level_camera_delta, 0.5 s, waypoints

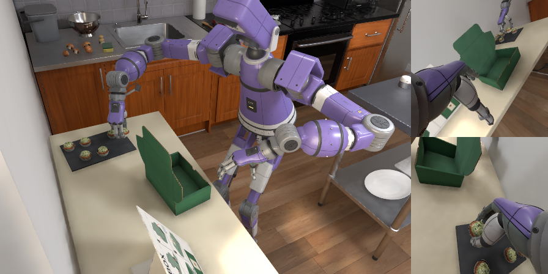R -314 830 1114, 5 99 14, -8 15 -99, 38, tips 15 18 124, 23 72 125, 6 71 125, -10 43 56. L 144 756 795, -17 99 0, 98 17 2, 96, tips 15 12 123, 21 -104 125, 4 -106 126, -13 -106 122. Base. Camera 1772, 3 60 80, 100 -5 0

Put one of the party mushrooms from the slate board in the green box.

R686484406500500500485t500512498i500495499m500494499r500500500 L500500500t500499500i500498499m500500500r500500500 B500500500
